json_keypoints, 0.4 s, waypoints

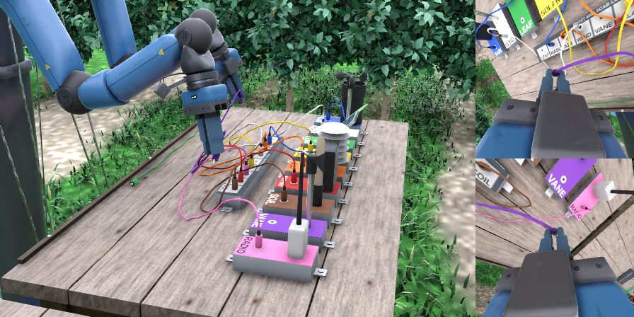R 602 -295 192, 24 -16 -96, 81 -52 29, 12. L 511 173 186, 35 29 -89, -52 -73 -44, 12. Base. Camera 971 -1377 582, -27 90 -34, 96 29 1
{"right": {"points": [572.7, -275.9, 306.8, 588.7, -286.3, 187.2, 614.7, -302.9, 196.5]}, "left": {"points": [469.4, 138.6, 292.9, 503.0, 161.6, 178.9, 519.8, 184.9, 193.0]}, "base": [0.0, 0.0, 0.000]}

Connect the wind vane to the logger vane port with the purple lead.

{"right": {"points": [640.5, -299.9, 278.7, 676.4, -277.8, 165.9, 690.1, -292.1, 169.3]}, "left": {"points": [509.5, 85.1, 270.6, 562.4, 89.9, 162.5, 567.3, 108.6, 167.6]}, "base": [0.2, 0.0, 0.000]}
